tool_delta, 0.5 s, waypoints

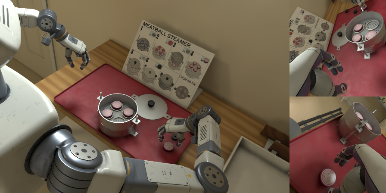R 218 898 637, 0 100 0, -94 0 35, 56, tips 15 11 124, 24 82 125, 7 82 125, -10 40 66, -21 39 60. L -203 746 891, 0 100 0, -100 0 1, 25, tips 15 -27 125, 24 -67 126, 6 -67 125, -10 -40 66, -21 -39 59. Base. Camera 952, 9 71 70, 99 -12 0

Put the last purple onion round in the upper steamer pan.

R500500529499499500500t500500500i500500500m500500500r500500500l500500499 L500500500500500500501t500501500i500500500m500500500r500500499l500500500 B500500500
